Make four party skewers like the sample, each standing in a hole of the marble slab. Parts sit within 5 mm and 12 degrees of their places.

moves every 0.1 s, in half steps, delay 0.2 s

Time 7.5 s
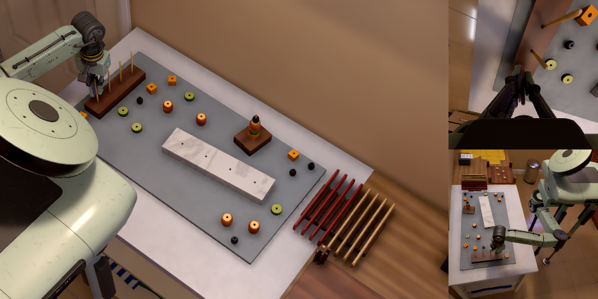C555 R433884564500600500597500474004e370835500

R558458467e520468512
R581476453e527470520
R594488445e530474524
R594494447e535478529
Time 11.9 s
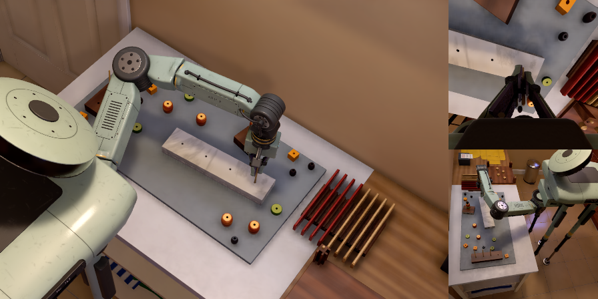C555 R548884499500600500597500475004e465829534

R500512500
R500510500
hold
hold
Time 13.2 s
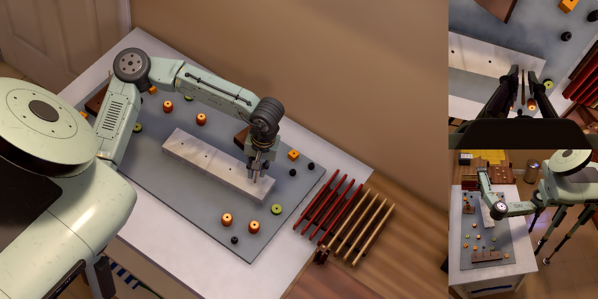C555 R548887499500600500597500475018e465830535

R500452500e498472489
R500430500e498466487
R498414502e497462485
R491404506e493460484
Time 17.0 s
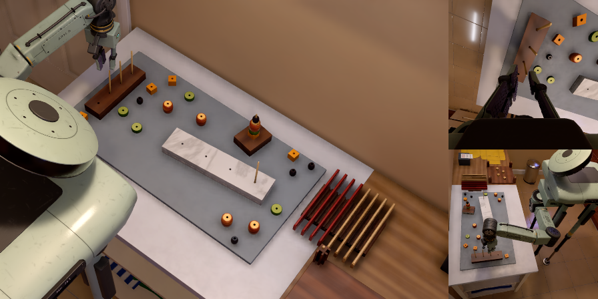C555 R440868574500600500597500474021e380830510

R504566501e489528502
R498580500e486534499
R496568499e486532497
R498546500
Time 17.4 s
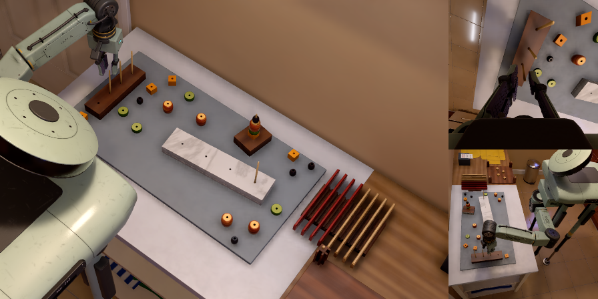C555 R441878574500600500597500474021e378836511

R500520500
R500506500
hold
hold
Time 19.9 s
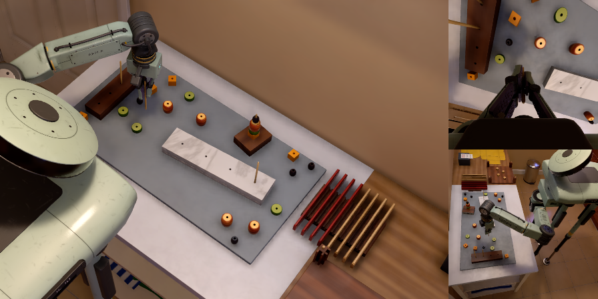C555 R474874551499600500597501475004e391826518

R588508436e561488533
R588506436e569512544
R593506435e577516546
R591508434e583498533
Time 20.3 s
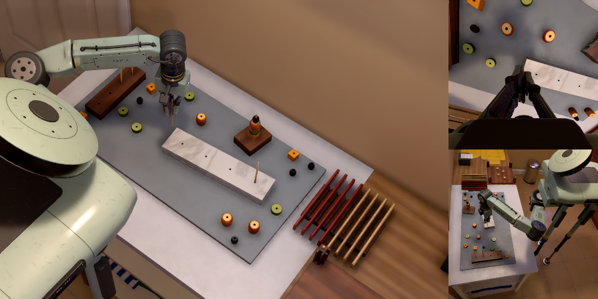C555 R493875537499600500597501475004e404825526

R588508436e587502532
R588506436e595516533
R593506435e599506524
R585506440e592492510
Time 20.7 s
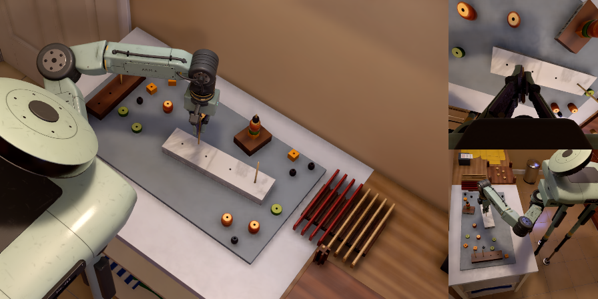C555 R513877523499600500597501474004e424826534

R572502447
R555502460
R535500476e540510504
R517500487e524514505
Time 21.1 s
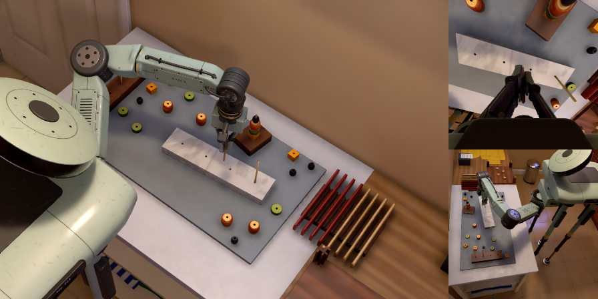C555 R529878512499600500597501474004e442824535

hold
hold
hold
hold
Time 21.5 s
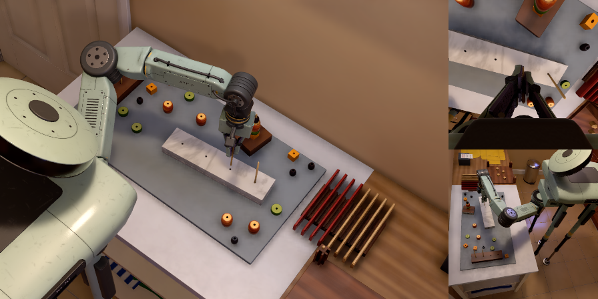C555 R531878510500600500597500474004e445826536

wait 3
R500502498
R500506498
R499510496
R499512496
R499510496
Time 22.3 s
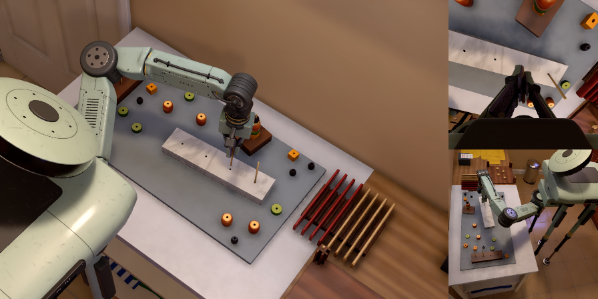C555 R531879510500600500597500474004e445826536

R499510496
R498512498
R500512500
R500512500
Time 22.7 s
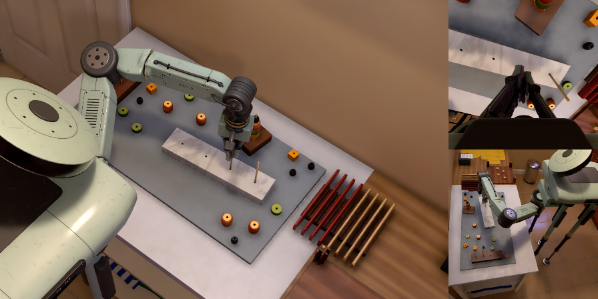C555 R530882509500600500597500474004e445827536

R500512500
R500512500
R500510500
R500510500
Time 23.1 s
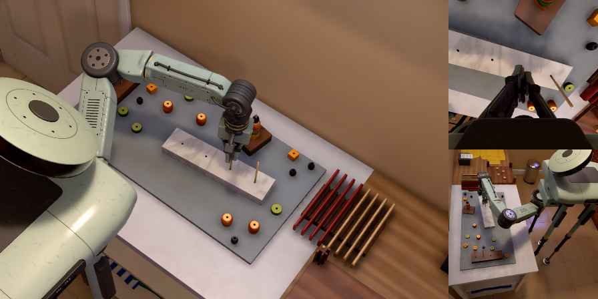C555 R530884509500600500597500474004e445829537

R500512500
R500512500
hold
hold
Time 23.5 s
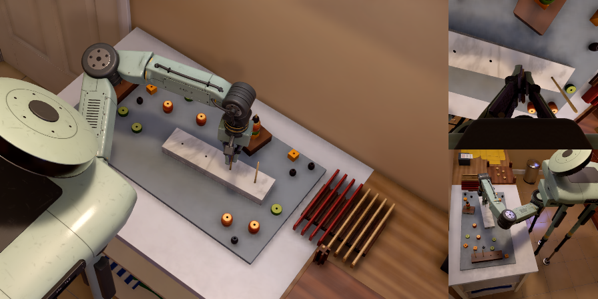C555 R530887509500600500597500474004e445830537

hold
R500500500500500500514
R500500500500500500512
hold
hold
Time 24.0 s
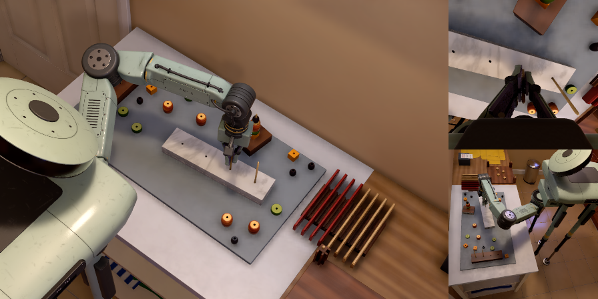C555 R530887509500600500597500474010e445830537

R500494500
R500478500
R500458500
R500434500e498466487
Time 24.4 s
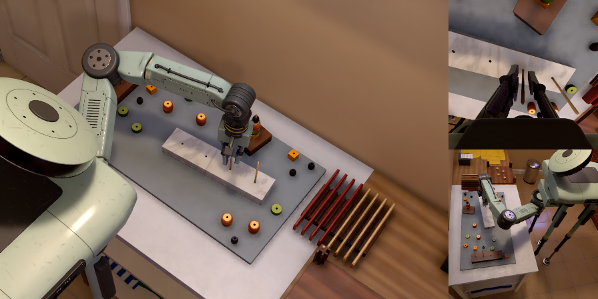C555 R530886509500600500597500474018e445829537

R497414504e497458483
R492402509e493458482
R478410520500500500503e478470487
R450442545500502500503e448490496
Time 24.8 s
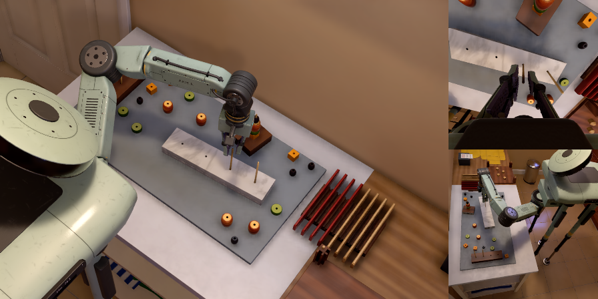C555 R530870510500600500597500474018e444822534

R427476569e422510501
R417496579e412524501
R415504579e413528497
R415508577
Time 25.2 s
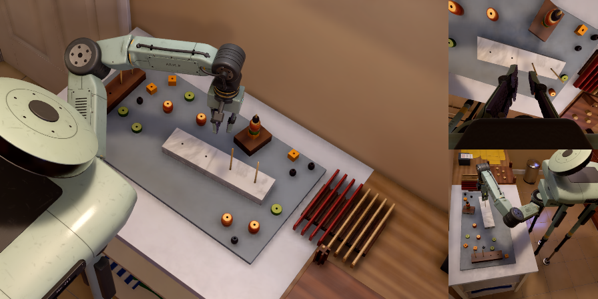C555 R518860520501600500596499474021e429822533

R417510577
R417512577e423506477
R418514575e425492469
R416512575e434508475
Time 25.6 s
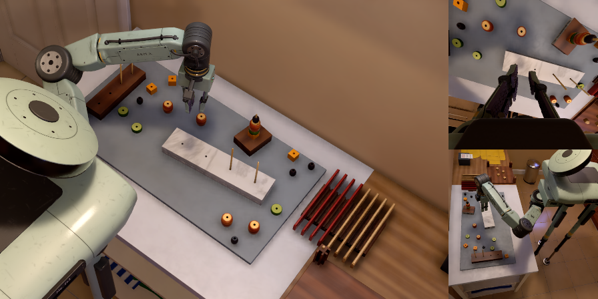C555 R500861537501600499596499473021e412828530

R415514577e442512476
R417516579e447494467
R415512579e453492468
R418510575
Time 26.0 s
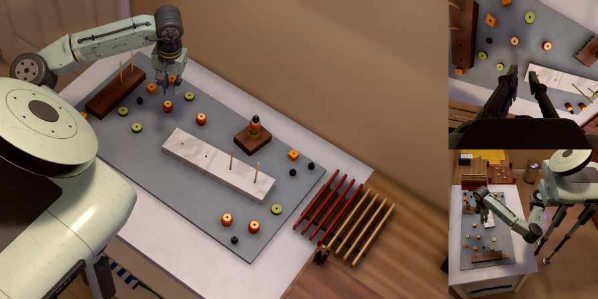C555 R482864553501600499596499474021e398828524

R415512577
R418512575e477518491
R420510576e482504488
R432508564e489484485
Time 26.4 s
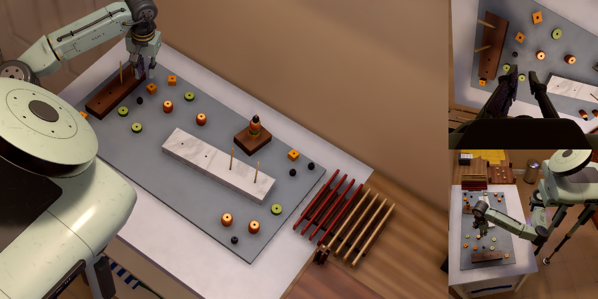C555 R463867570501600499596499474021e391832521

R445504552e494482489
R462500535e499490496
R480500520
hold
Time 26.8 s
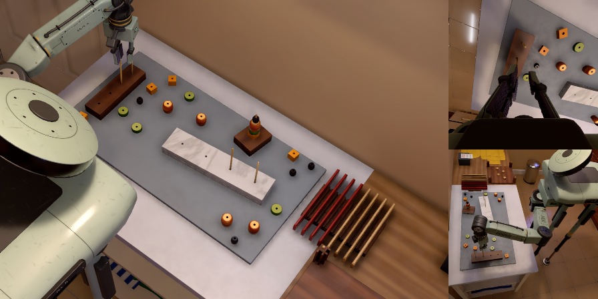C555 R449868582501600499596499474021e389830519

R500500502
hold
hold
hold
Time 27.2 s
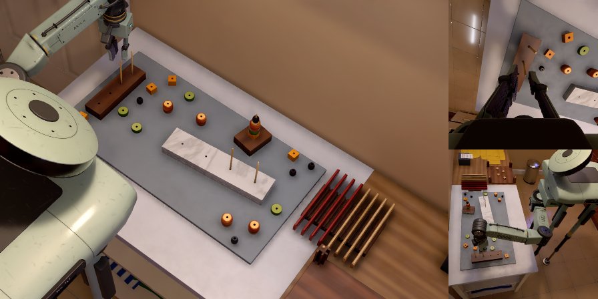C555 R448868584500600500596500474021e389830519

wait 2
R502518498
R505538497
R502566498
R498580500e485536501
